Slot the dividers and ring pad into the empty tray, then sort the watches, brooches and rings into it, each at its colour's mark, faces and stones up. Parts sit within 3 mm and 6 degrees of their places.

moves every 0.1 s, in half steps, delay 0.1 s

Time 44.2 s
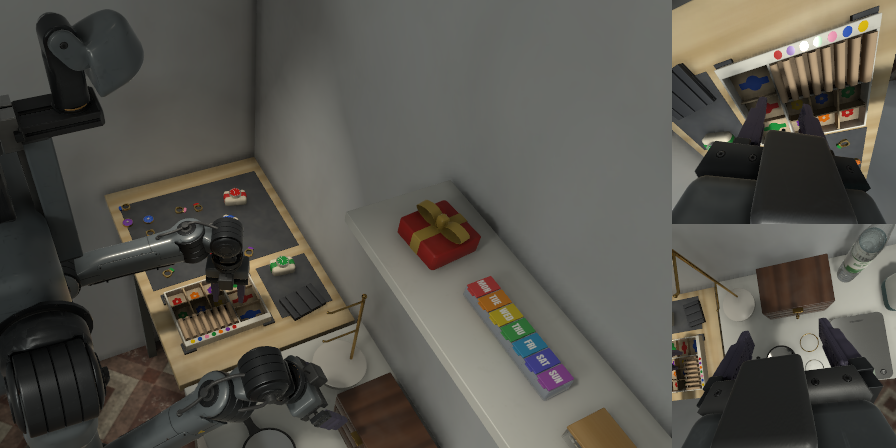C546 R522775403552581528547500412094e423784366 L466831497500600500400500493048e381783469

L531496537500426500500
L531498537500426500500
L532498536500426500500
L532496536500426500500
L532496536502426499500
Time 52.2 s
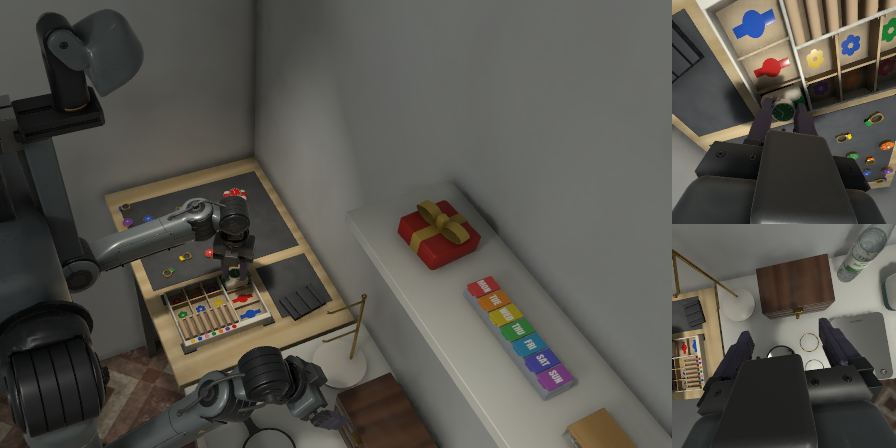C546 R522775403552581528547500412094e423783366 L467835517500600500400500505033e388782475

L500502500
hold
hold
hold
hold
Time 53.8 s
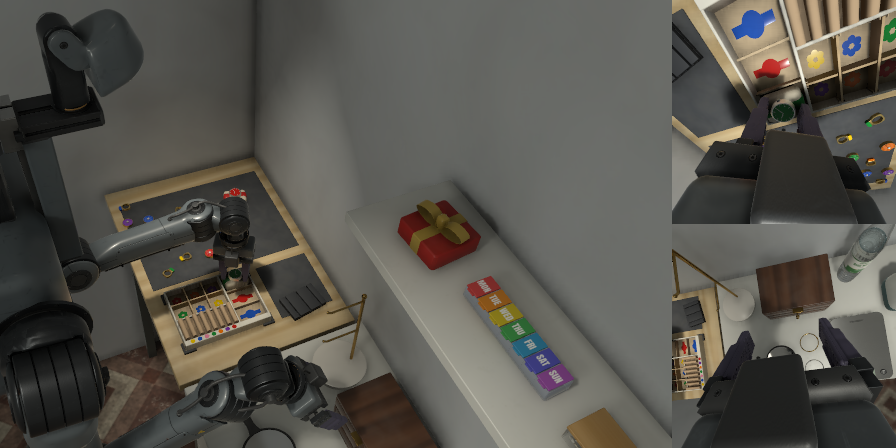C546 R522775403552581528547500412094e423783366 L467835517500600500400500505043e388782475

L500482500
L497478510500510500500
L495482526500524500504
L490488550500540500500
L486492571500554500500
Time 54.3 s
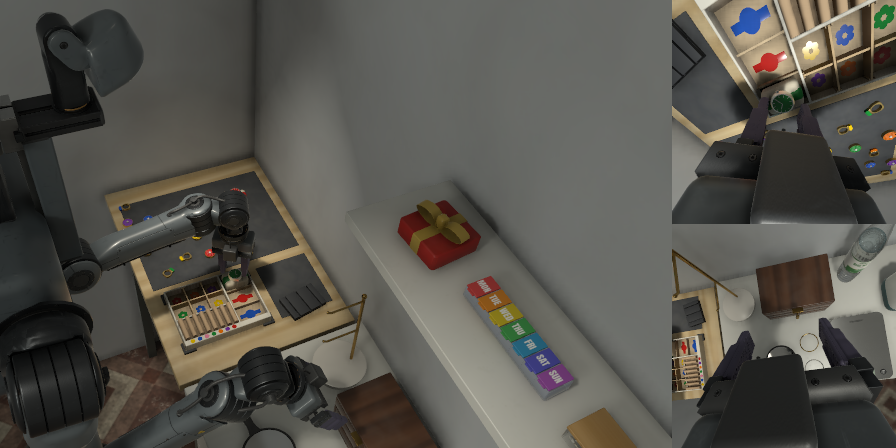C546 R522775403552581527547500412094e423783366 L466831519500600500401500514043e389782475

L480494593500566500500
L476494608500574500500e524486552
L474492615500576500500
L474490612501578502500
L481490594502572499500e525470576
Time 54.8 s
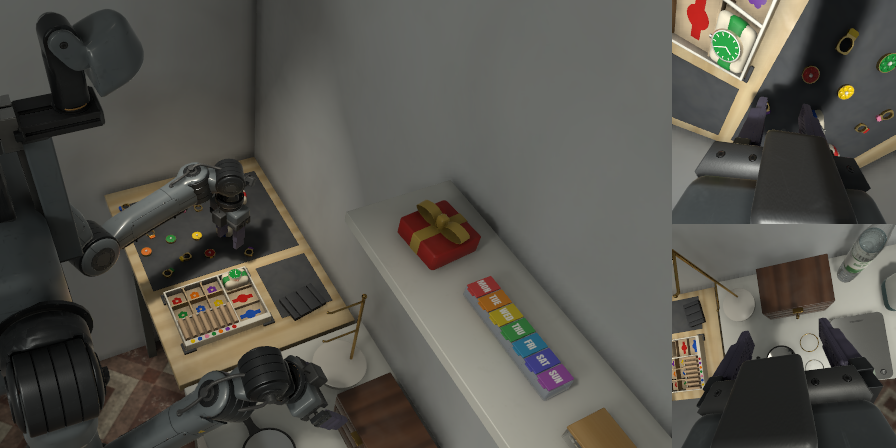C546 R522775403552581528547500412094e423783366 L460829548500600499433500575047e398777491

L485492574502562499500e521466574
L488494547500548500500e513470560
L493496528500536500500e507478542
L498500511500520500500e502488523
hold
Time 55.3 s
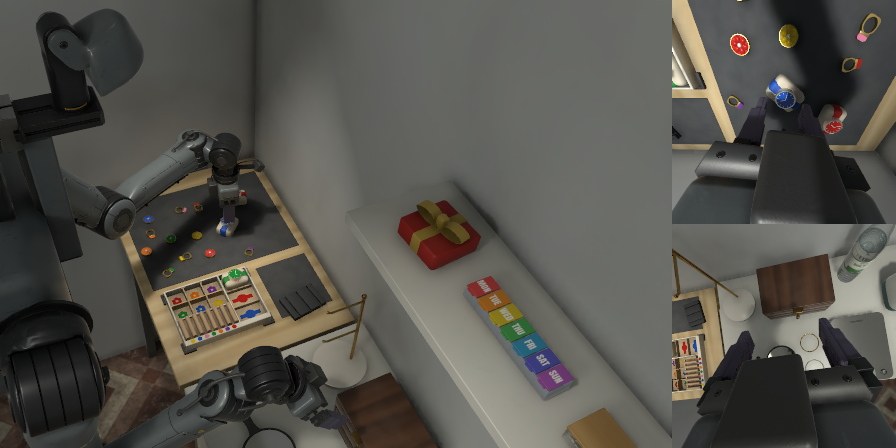C546 R522775403552581528547500412094e423783366 L457828563500600500474500596047e401770504

hold
L499514498500500500500
L499526498500502500500
L497532500e479494526
L498530501
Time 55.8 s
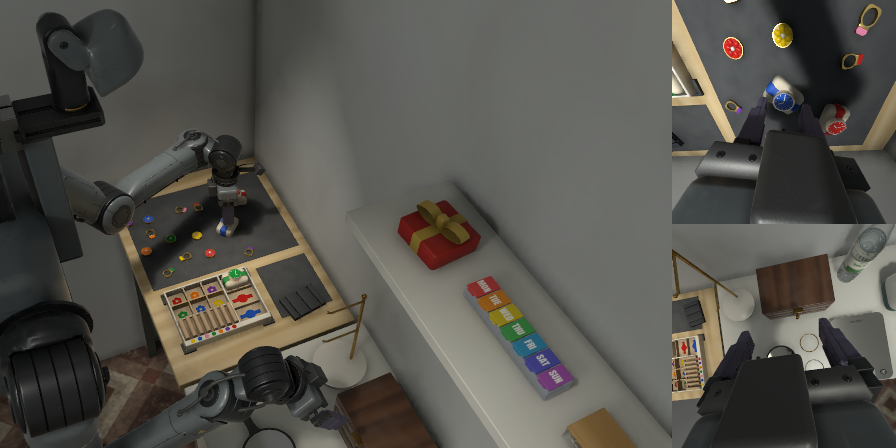C546 R522775403552581528547500412094e423783366 L457831563500600500477500597047e399770507

L500522503
L502516499500500500478
hold
hold
hold
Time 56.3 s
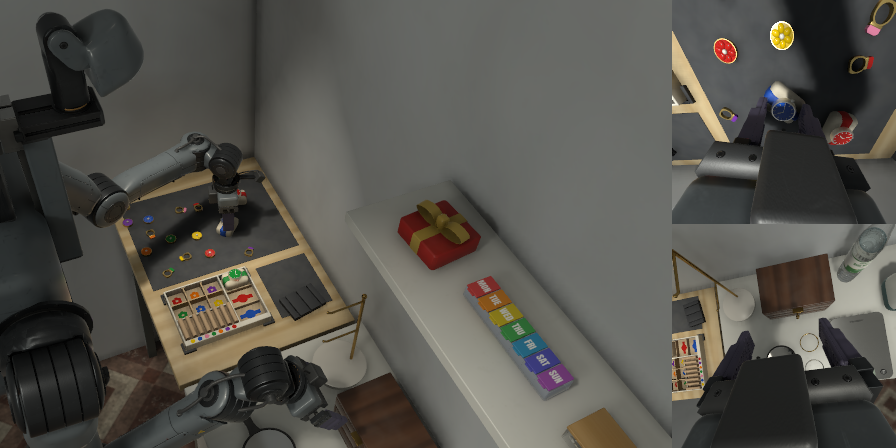C546 R522775403552581528547500412094e423783366 L457836563500600500478500597047e396769511

hold
hold
L500498500
L500490500
L500478500
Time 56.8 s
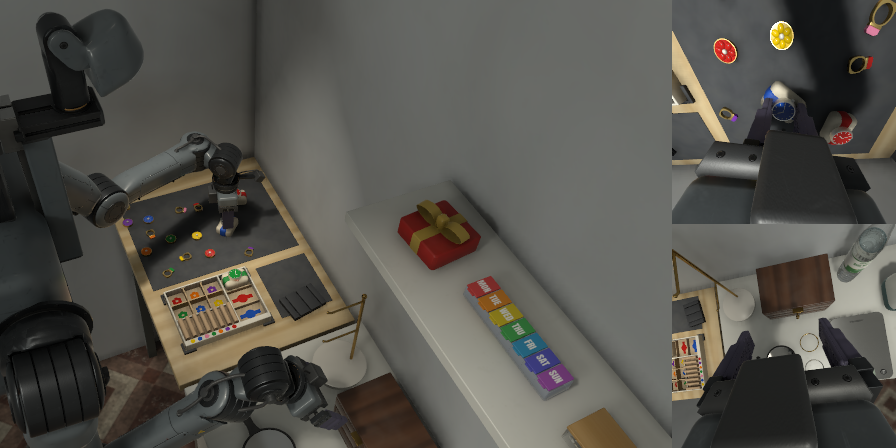C546 R522775403552581528547500412094e423783366 L457835563500600500477500597033e396769510

L504464495500494500500
L505458486500484500500
L510464470500466500500
L514472452500448500500
L521482434498434501500
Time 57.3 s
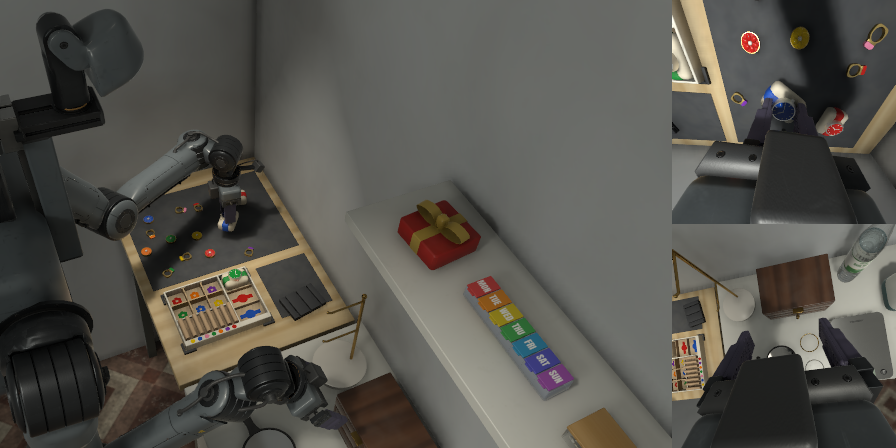C546 R522775403552581528547500412094e423783365 L458826559501600500459500591033e402771503

L524488422498428501500
L528492414500426500500
L530494410500424500500
L530496407500424500500
L530498407500424500500
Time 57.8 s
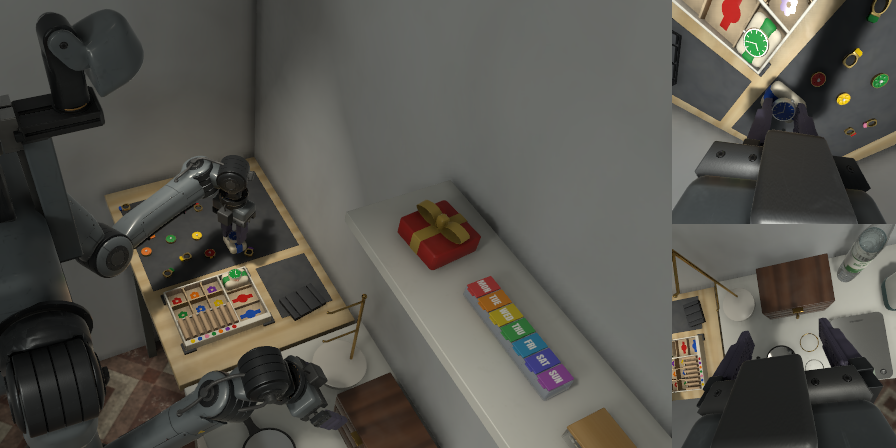C546 R522775403552581527547500412094e423783365 L466823533500600500407500537033e402777479

L529500408500424500500
L528500411500424500500
L529500413500424500500
L529502416499424498500
L525504421499424498500
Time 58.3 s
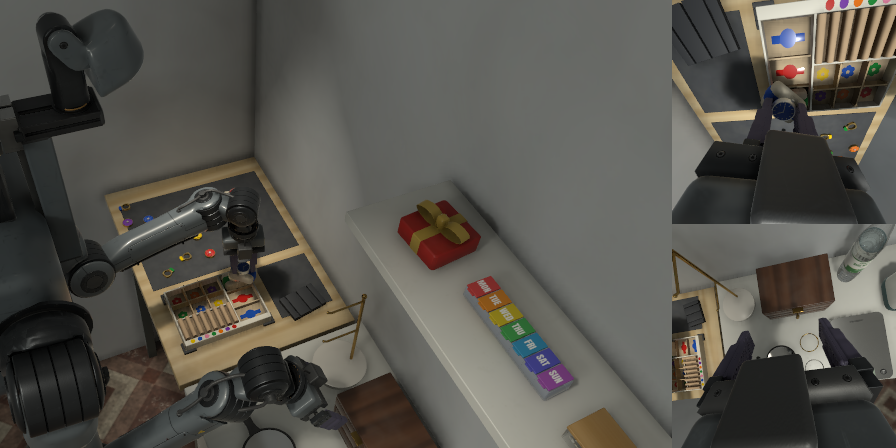C546 R522775403552581527547500412094e423783365 L474823509500600501406500466033e395780471

L523504430497426500500
L516506445498434501500
L513508460500444500500
L509514476500456500500
L505516486500468500500
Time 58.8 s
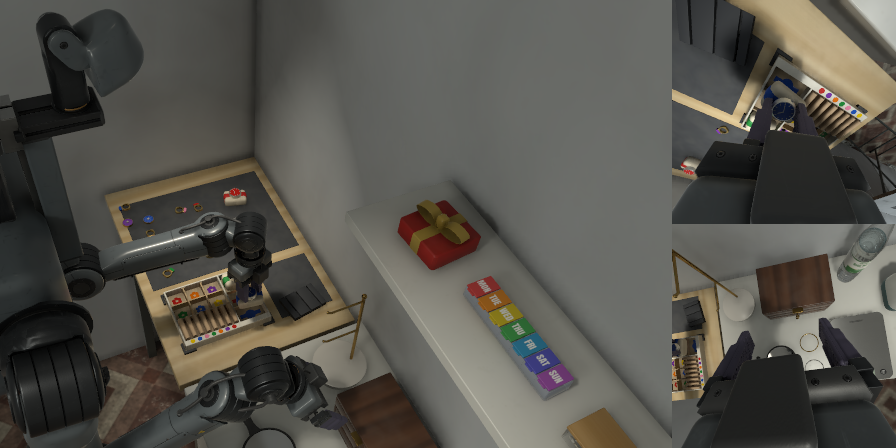C546 R522775403552581527547500412094e423783366 L478826495500600500440500420033e393781471

L504508495500484500500
hold
L500500500
hold
L500502500
L501510502
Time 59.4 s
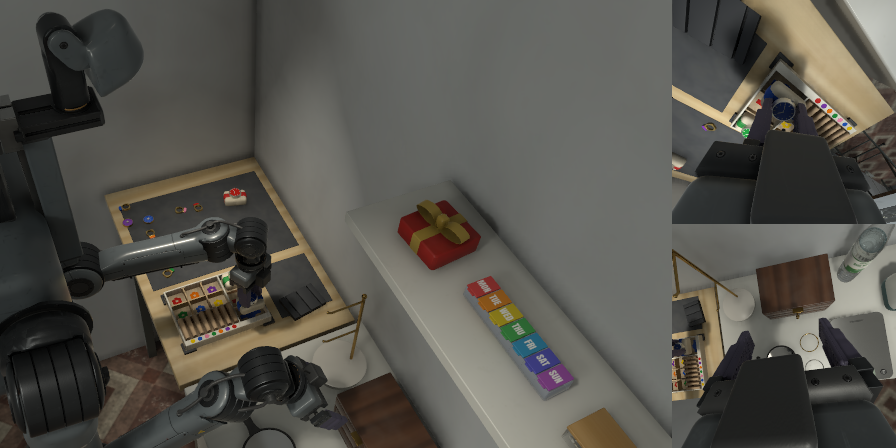C546 R522775403552581528547500412094e423783366 L479827494500600500446500416033e392781471

L500520503
L498528501
L500530500
L500526500
L500516500
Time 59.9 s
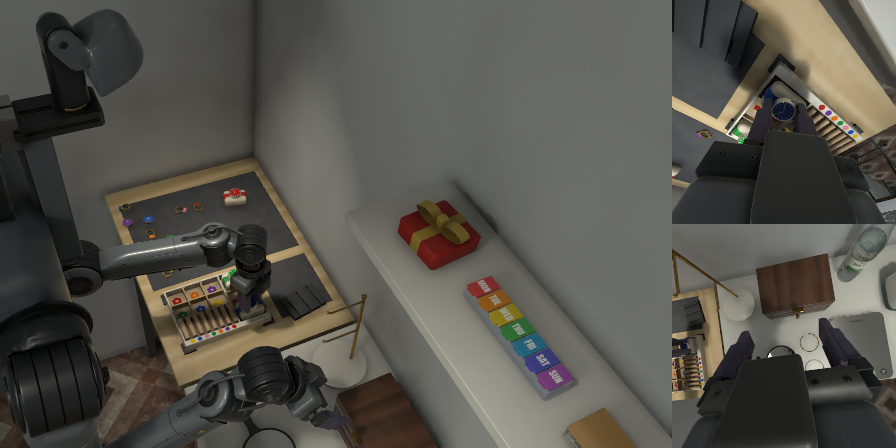C546 R522775403552581528547500412094e423783366 L479834494500600500446500416033e392781473

L500510500
L500506500500500500510
hold
hold
hold
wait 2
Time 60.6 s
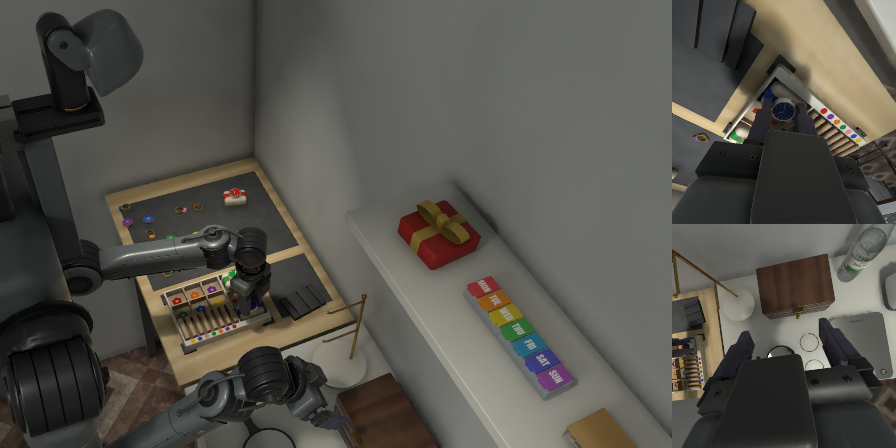C546 R522775403552581528547500412094e423783366 L479835494500600500446500416033e392781473

hold
hold
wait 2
L500488500
L500478503499498498500
L500480513500488497500
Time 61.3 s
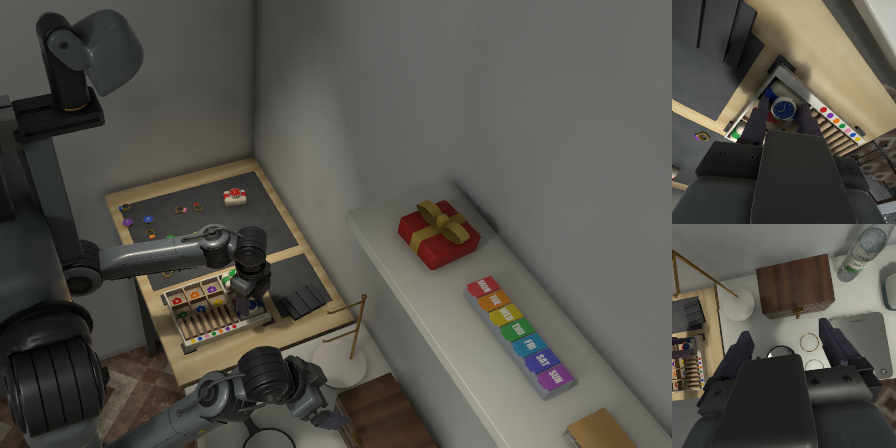C546 R522775403552581528547500412094e423783366 L479834495500600500446500416043e392781473

L496486528504476495504
L490488550504460492500
L486492571501446492500
L483494593500436490500
L482494609500428490500
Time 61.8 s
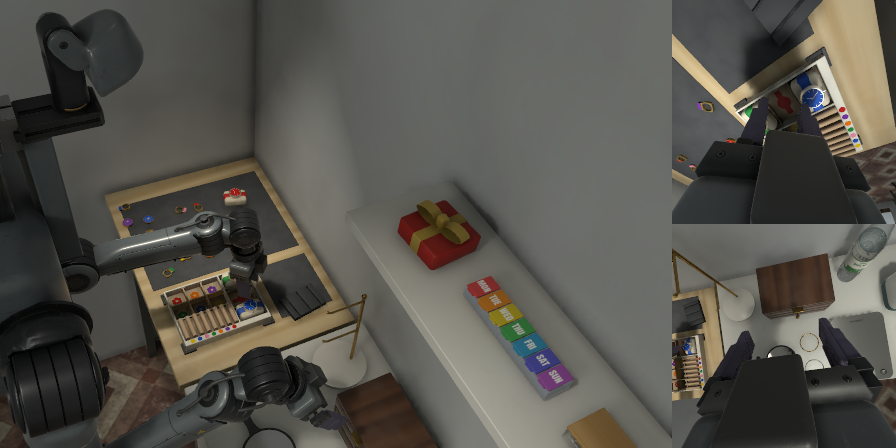C546 R522775403552581528547500412094e423783366 L476830508506600502479504402043e389782475

L478494620498426491500
L476494624497426492500
L475494626495426494500
L475494626494426495500
L474494625495426496500
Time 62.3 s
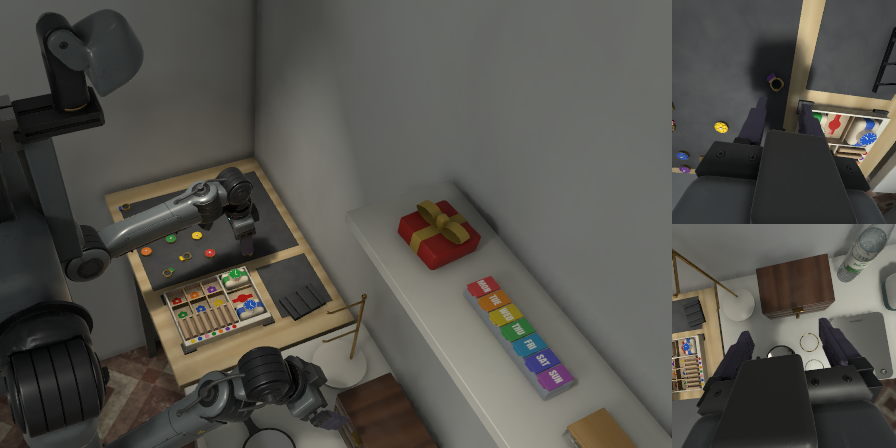C546 R522775403552581528547500412094e423783366 L470829541510599505548499412047e392780482

L473496623493424498500
L475496619491426502500
L477496615492426503500
L478496607494426505500
L478498594492428506500
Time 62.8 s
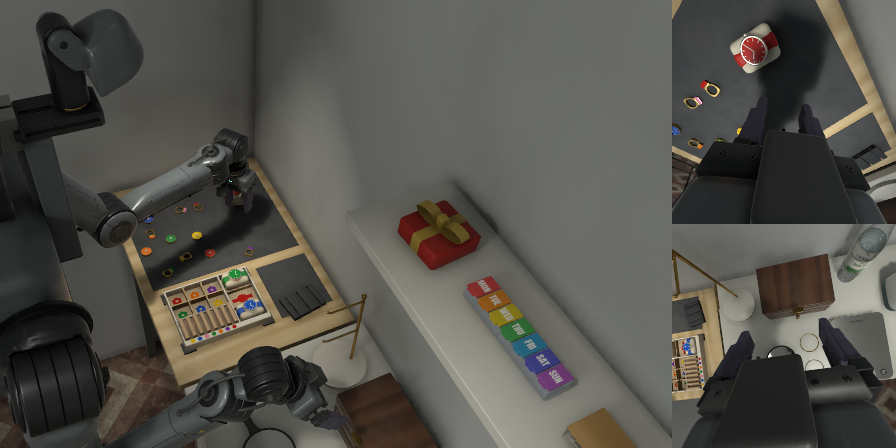C546 R522775403552581528547500412094e423783366 L463828574507600504594495466047e402772499

L481498574494436505500
L485498554496444505500
L491502532496456505500
L496500518498470504500
L498500507500486503500
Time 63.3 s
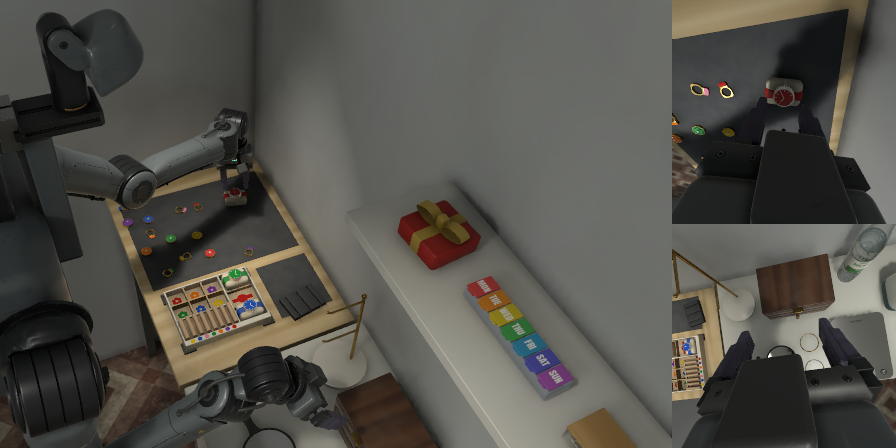C546 R522775403552581528547500412094e423783366 L459828590501600500598499521047e412757516

L498500501501496502500
hold
hold
L500514500500500500500
L500528500500498500500
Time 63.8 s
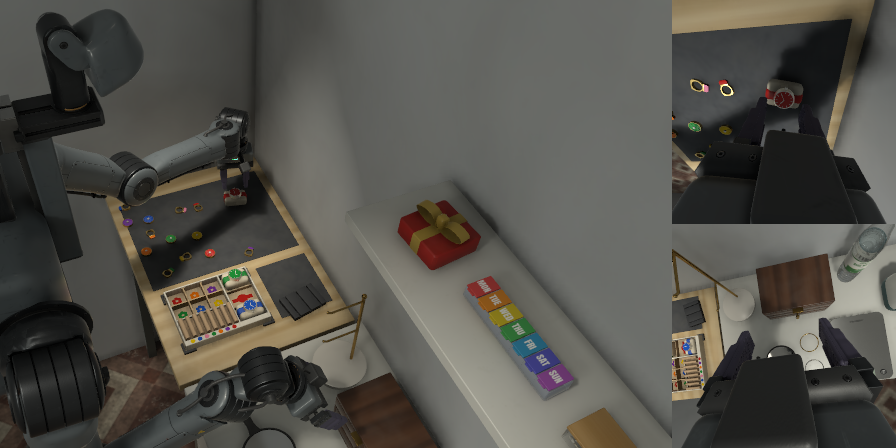C546 R522775403552581528547500412094e423783366 L459828590500600500597500523047e412757517

L499532498
L500530500
L500522500
L501512502500500500478
L500508500
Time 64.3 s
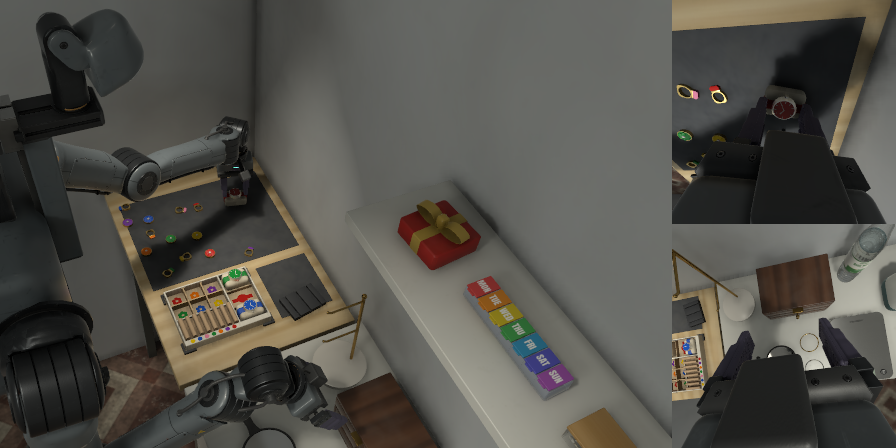C546 R522775403552581528547500412094e423783366 L459835590500600500597500524047e413755518

hold
hold
hold
hold
L500498500
L500488500
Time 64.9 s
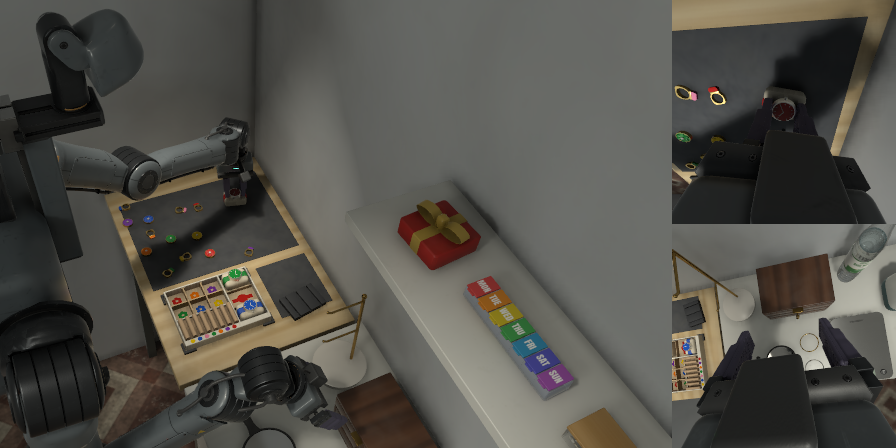C546 R522775403552581528547500412094e423783366 L459836590500600500597500524033e413754518

L500478500
L500468497500504497500
L504462492504512495500
L508464477506530491500
L510470460509548488500
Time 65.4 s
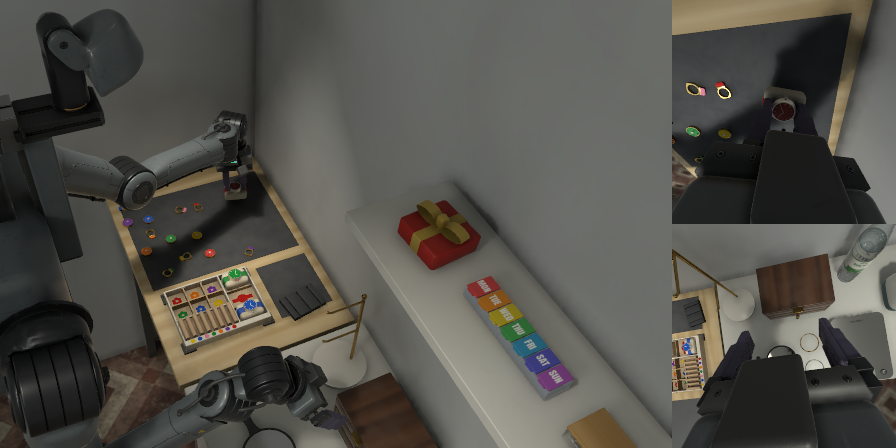C546 R522775403552581528547500412094e423783366 L460828589503600502599497517033e411759515

L512478443513562488500
L516482428514572489500
L517486420517576492500
L517490417518574494500
L518494414518574497500
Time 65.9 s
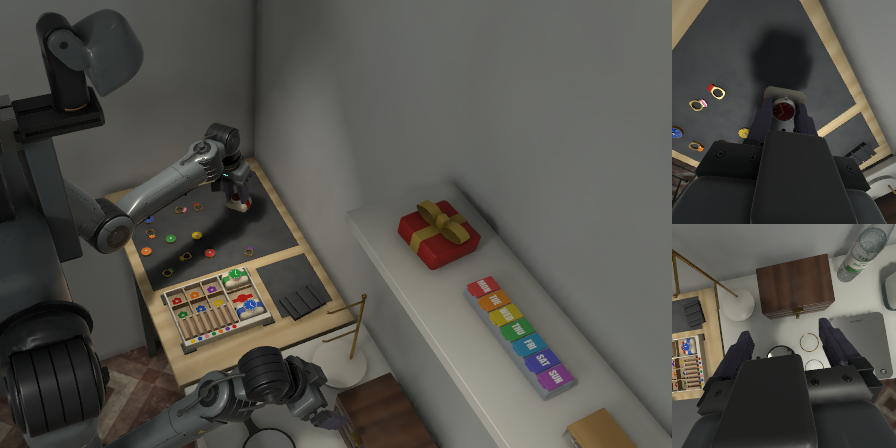C546 R522775403552581527547500412094e423783366 L463823571516598509588490454033e401774497

L518494411517576500500
L517496410515574504500
L516498408516574508500
L516500408514574509500
L516502408513574510500
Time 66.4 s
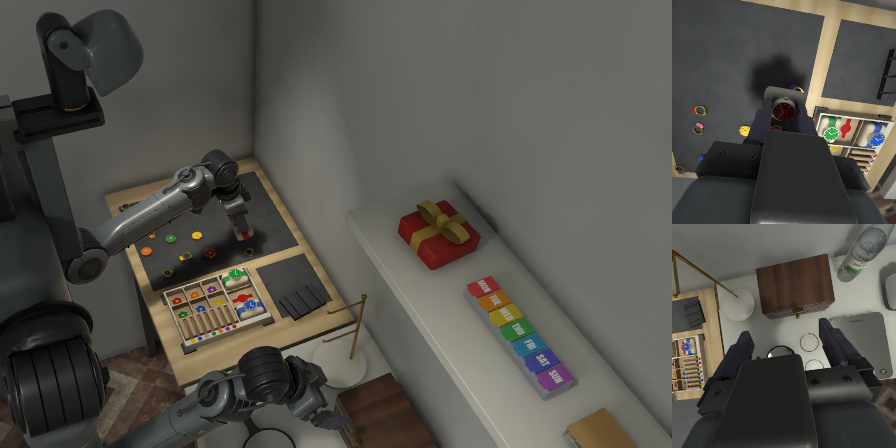C546 R522775403552581527547500412094e423783366 L468821546521597511536503407033e391781481

L514502409511574512500
L512504413509574516500
L512504416506574518500
L511506422503574518500
L510508427500574517500
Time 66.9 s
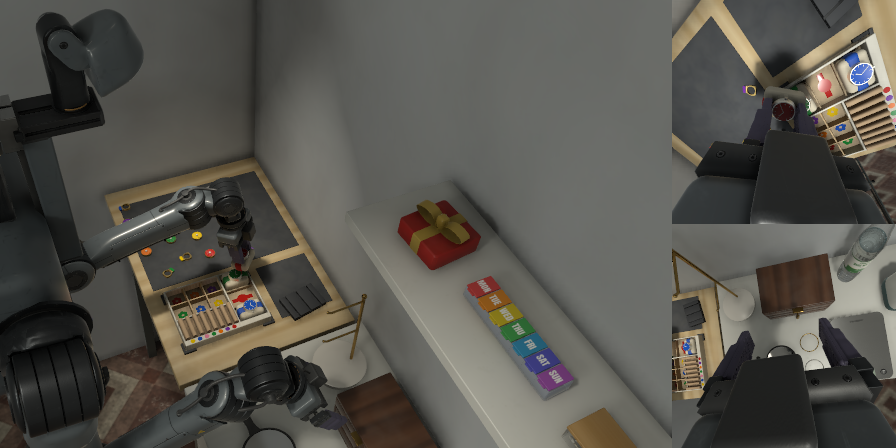C546 R522775403552581527547500412094e423783366 L471822521514599508465512407033e385782475

L508508434500572517500
L506510448499564516500
L504512462495556514500
L502514476496544511500
L500514487498530507500
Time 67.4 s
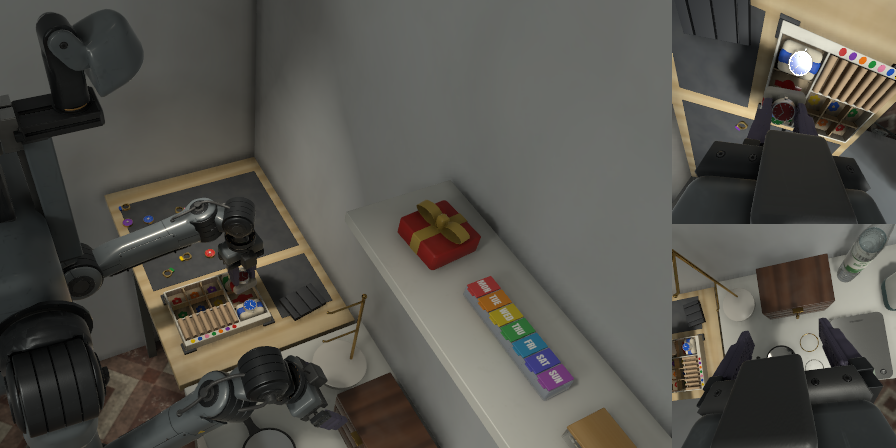C546 R522775403552581527547500412094e423783365 L473825507502600501417502445033e391782471

L498510497498516504500
L499502498
hold
hold
L500512500
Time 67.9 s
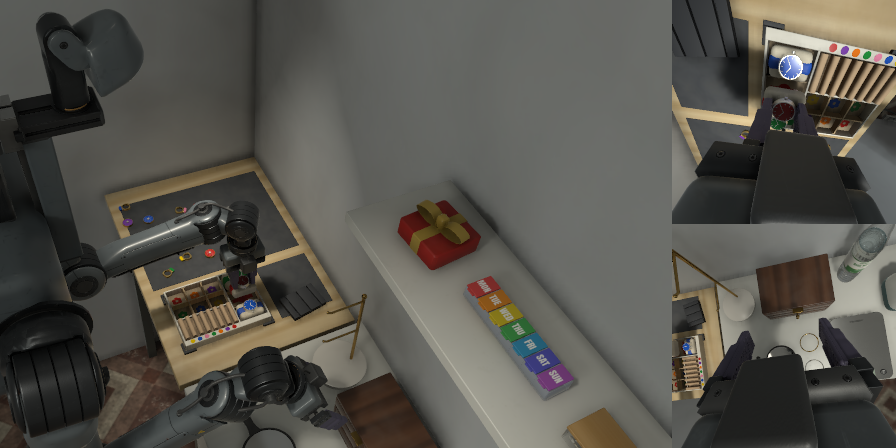C546 R522775403552581527547500412094e423783366 L473827505500600500411500454033e393781471

L500524500
L500528500
L500528500
L500524500
L500518500
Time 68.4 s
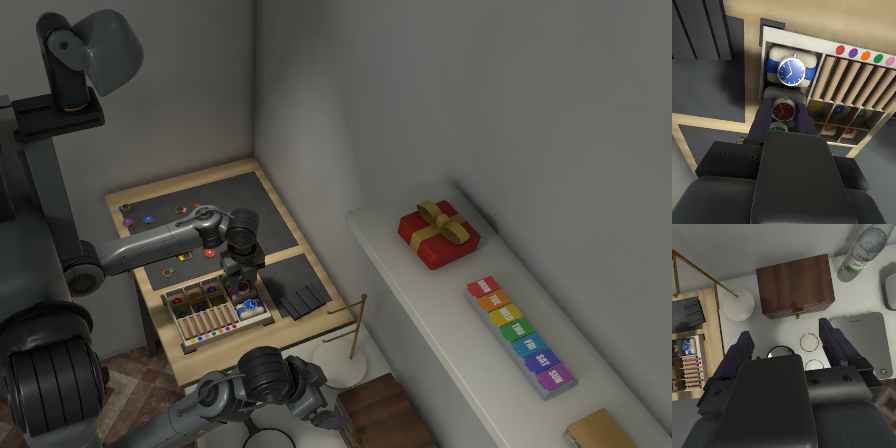C546 R522775403552581528547500412094e423783366 L473834505500600500411500454033e391781473

L500510500
L500504500500500500510
L500502500
hold
hold
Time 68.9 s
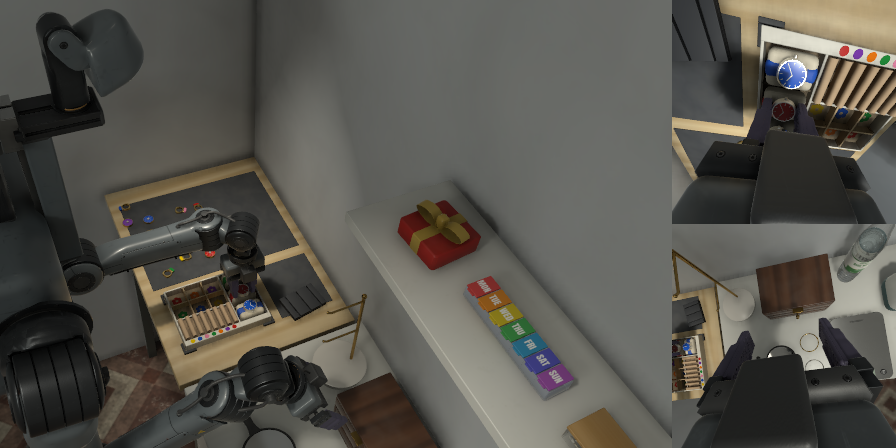C546 R522775403552581528547500412094e423783366 L473835506500600500411500454042e391781474

hold
hold
L500490500
L497480502
L487480512500494500500
L469484526500486500495
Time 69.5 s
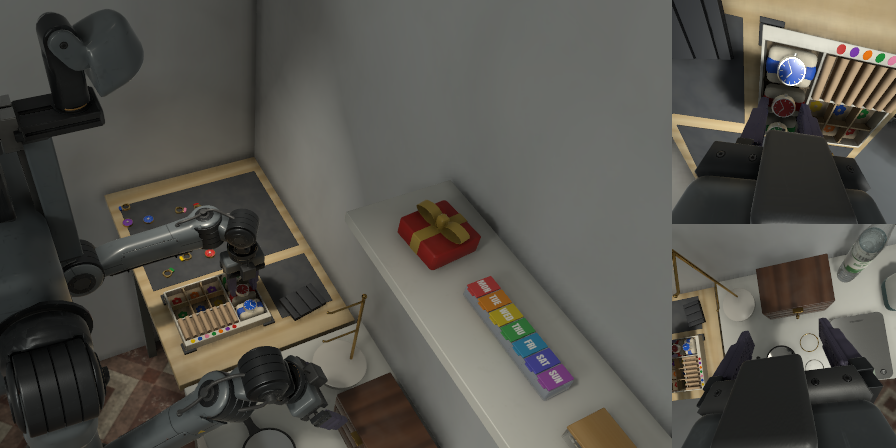C546 R522775403552581528547500412094e423783366 L472832506500600500412500453043e391781473

L450490543500480500500
L434496555500478500500
L421498567500474500500e460506490
L411498575500472500500
L407500580501472502500
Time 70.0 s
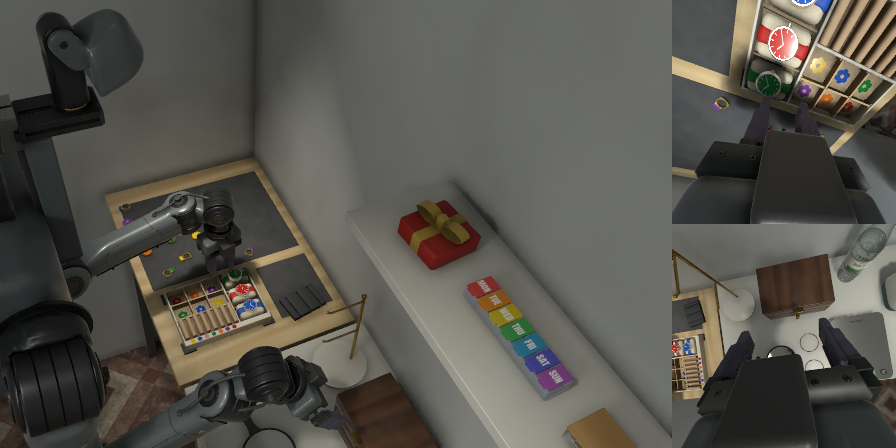C546 R522775403552581528547500412094e423783366 L456830520500600499423500436038e384783470

L407502580501472502500
L409502579500472500500
L411502575500470500500
L421504567501472502500
L433508558501474502500
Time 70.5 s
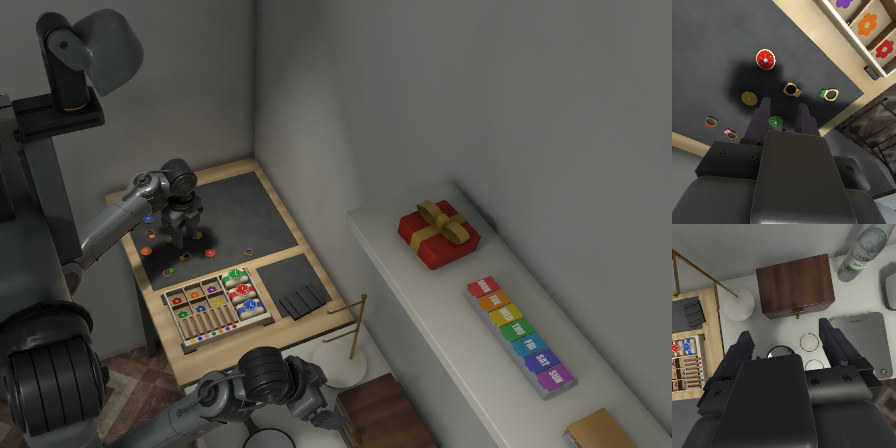C546 R522775403552581528547500412094e423783366 L430831542500600499444500417038e379783469

L453514541501478502500
L469518526503482500500
L484512512502490499500
L495504504500496500500
hold
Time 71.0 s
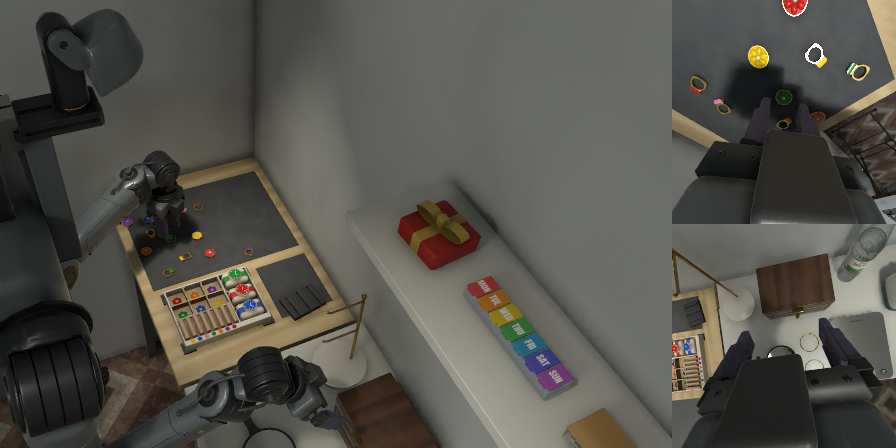C546 R522775403552581528547500412094e423783366 L421834550500600500458500409038e377783472

hold
L502514499
L504528499
L503532500
L500530500
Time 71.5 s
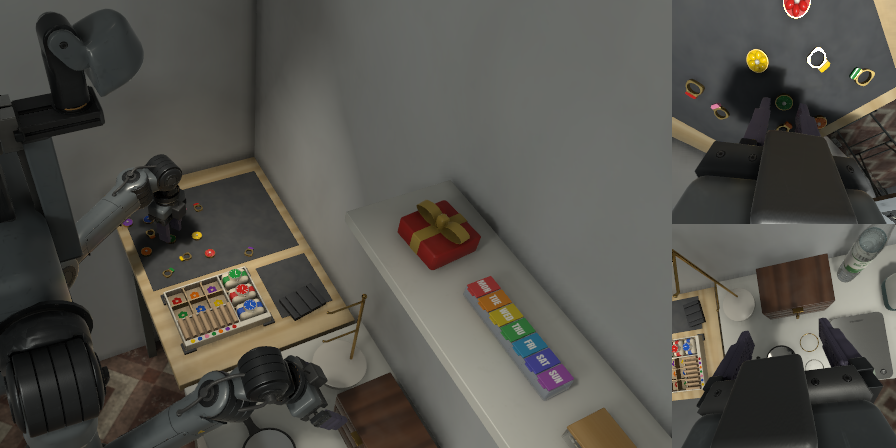C546 R522775403552581528547500412094e423783366 L422838550500600500458500409038e376783473

L500522500
L500514500500498500485
hold
L500502500500500500500
hold
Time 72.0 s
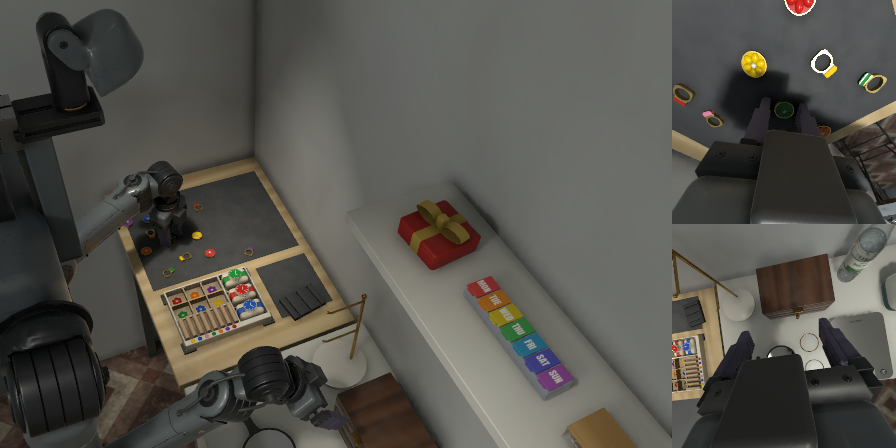C546 R522775403552581528547500412094e423783366 L421842550500600500459500409035e375784474

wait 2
L500498500
L500490500500500500497
L502478499
L502464496501502502500
L504456489504506502500
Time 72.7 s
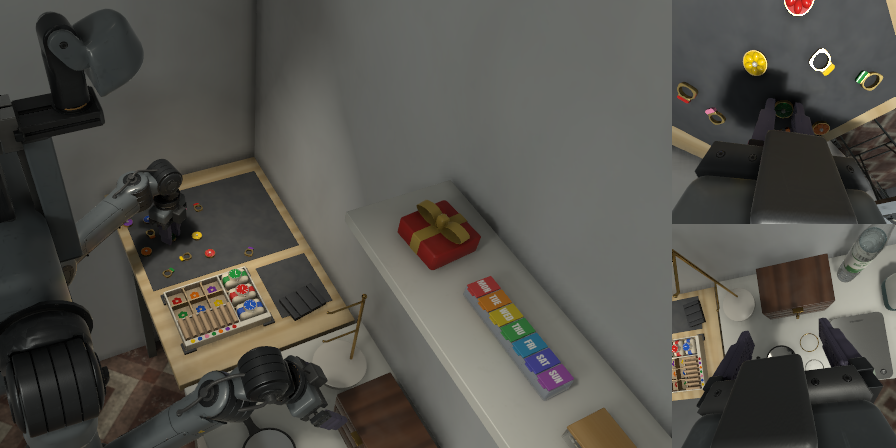C546 R522775403552581528547500412094e423783366 L421840550500600500458500409026e375784473

L511460464508514504500
L516466435510522507500
L523476410509528508500
L529484396508530507500
L533492388504530505500
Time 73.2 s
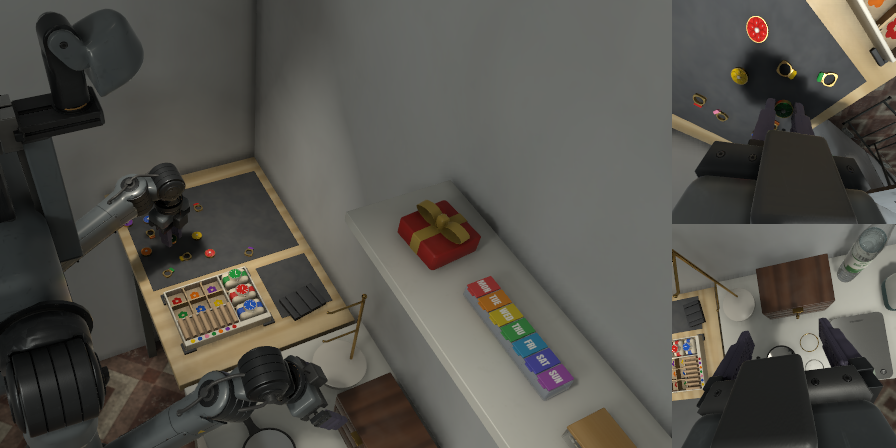C546 R522775403552581527547500412094e423783366 L425830537496600508444504417026e368784467

L533498385500532503500
L533502385494532502500
L533502388491530502500
L533504400490530497500
L526508415488528494500
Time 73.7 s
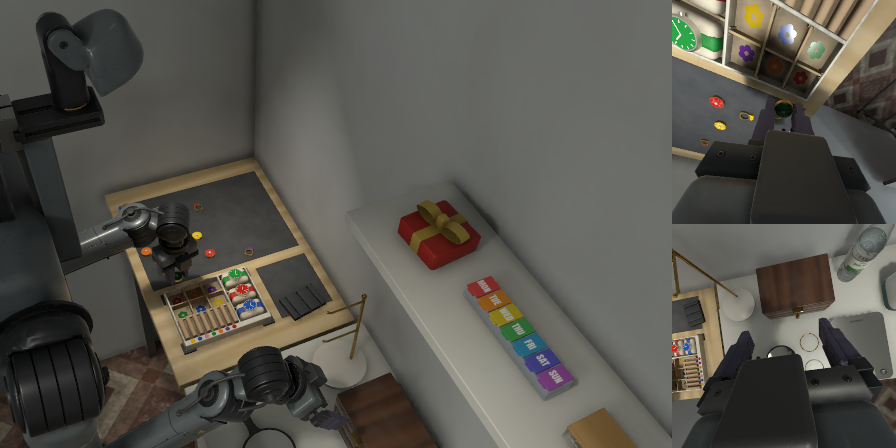C546 R522775403552581527547500412094e423783365 L434829506495600509423502437026e358782461

L519514438486524495500
L513516458489520496500
L507510480493512498500
hold
hold
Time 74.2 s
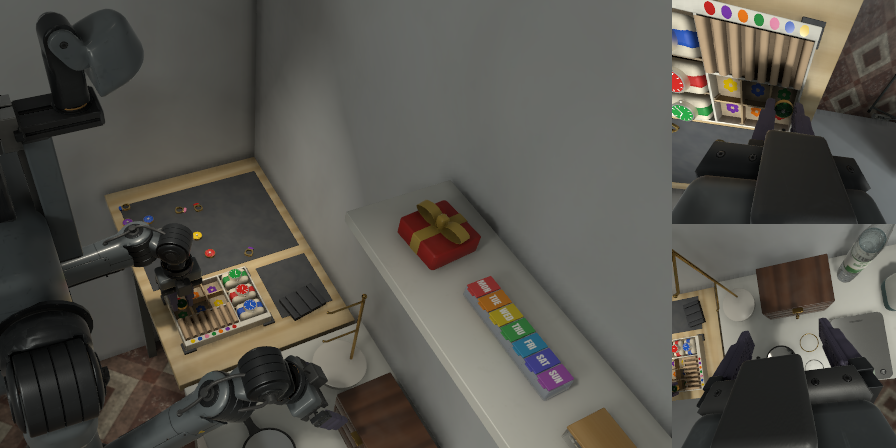C546 R522775403552581527547500412094e423783365 L439832490500600500411500454026e358781454

hold
hold
L500512500
L500524500
L498524501
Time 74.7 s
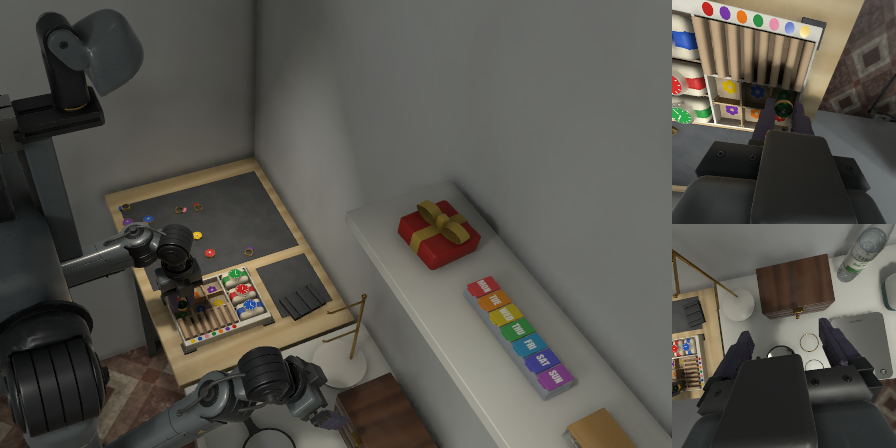C546 R522775403552581528547500412094e423783366 L439834490500600500411500454026e359781454

L498518501
L500512500
L500506500500500500503
hold
L500500500
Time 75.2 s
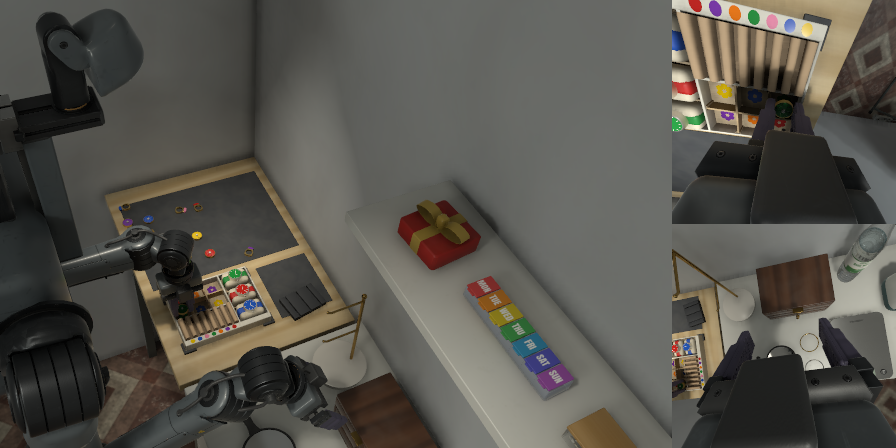C546 R522775403552581528547500412094e423783366 L439837490500600500411500454026e357782457

hold
hold
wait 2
L500490500
L500480503500498500500
L494476515500488500500
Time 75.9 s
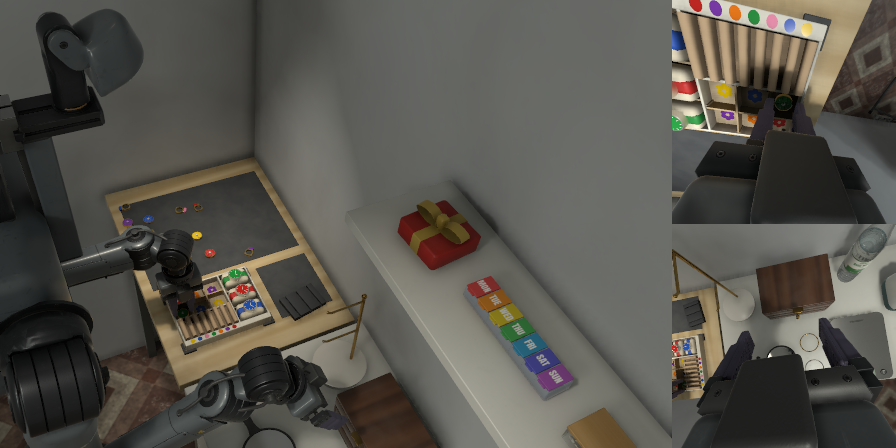C546 R522775403552581528547500412094e423783366 L439836491500600500411500453029e358781455

L486476531500476500509
L475482556500462500500
L463488581500450500500
L454494602500440500500
L448496614501436502500
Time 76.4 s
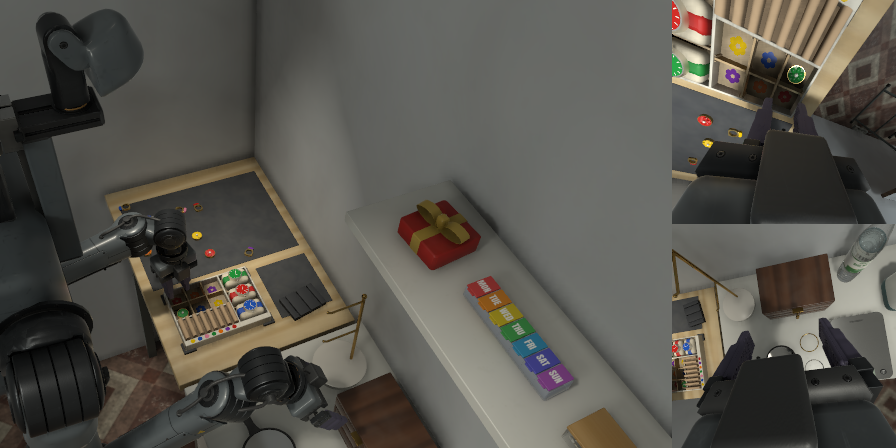C546 R522775403552581528547500412094e423783366 L433831503500600499428500431038e361781452

L445498619501436502500
L444498622503438500500
L445500619503438500500
L444500622501436502500
L446500621501432502500
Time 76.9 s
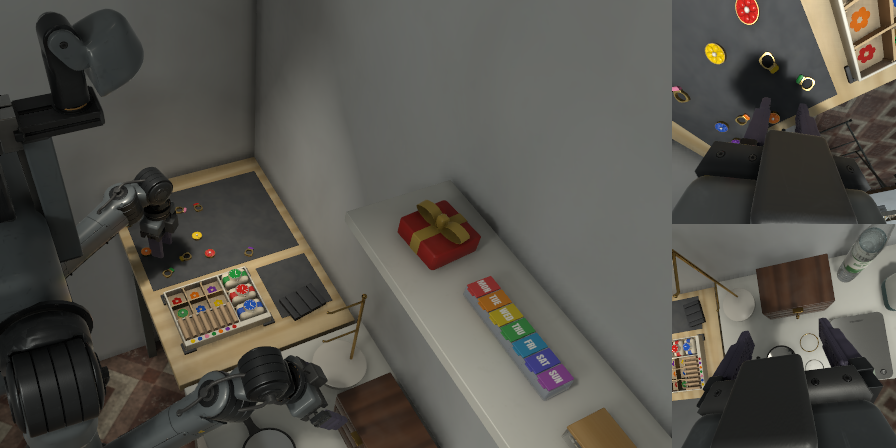C546 R522775403552581528547500412094e423783366 L418831534500600500480500402038e370783459

L448502617501432502500
L455504599501436502500
L465508579503442500500
L477512550503456500500
L488516527500470500500
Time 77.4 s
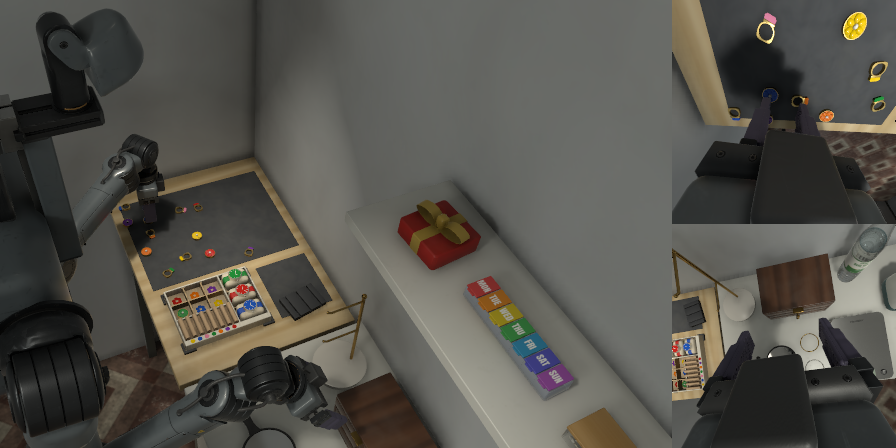C546 R522775403552581528547500412094e423783366 L405832562500600500540500408038e375783477

L496512511500484500500
hold
hold
hold
L499512498500498500500
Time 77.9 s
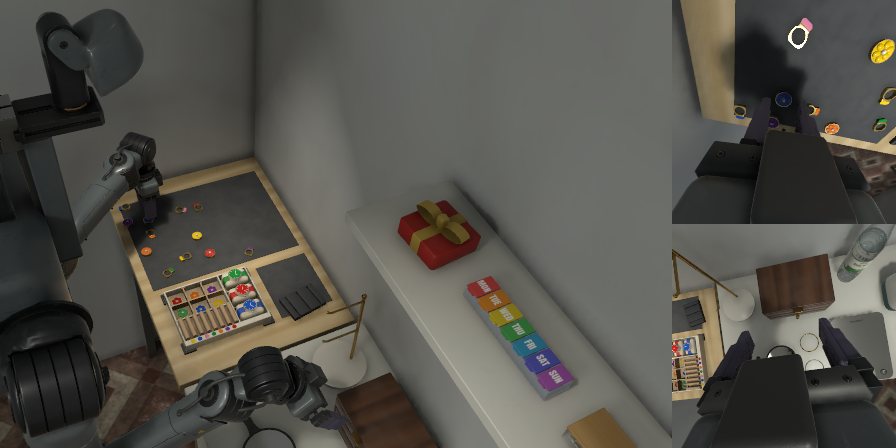C546 R522775403552581528547500412094e423783366 L404834566500600500553500415038e375783480

L497526500
L497532500500498500500
L500530500
L500522500
L500514500500500500485
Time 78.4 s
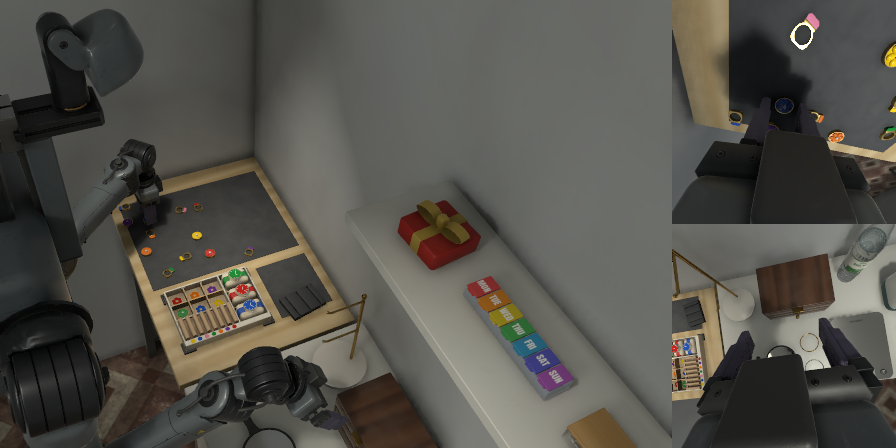C546 R522775403552581528547500412094e423783366 L403841566500600500554500416038e375783480

L500506500
L500502500
hold
hold
hold
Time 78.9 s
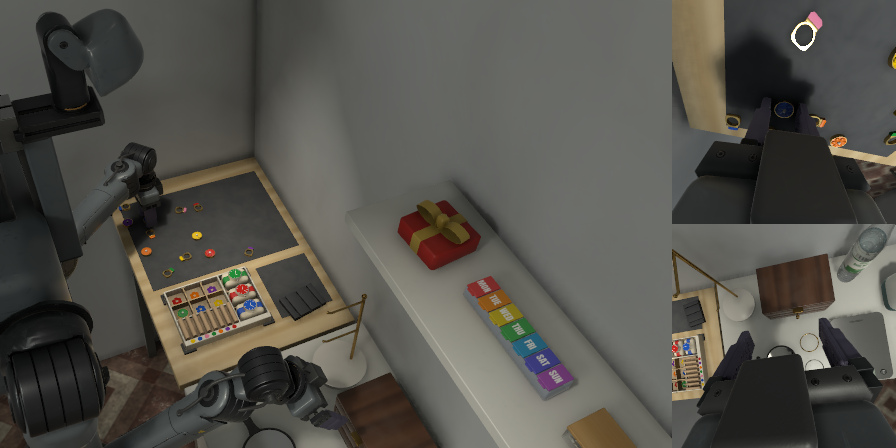C546 R522775403552581528547500412094e423783366 L403842566500600500554500416030e375783480

L500498500
L500490500
L502478499
L504466495500504500500
L508460487500512500500
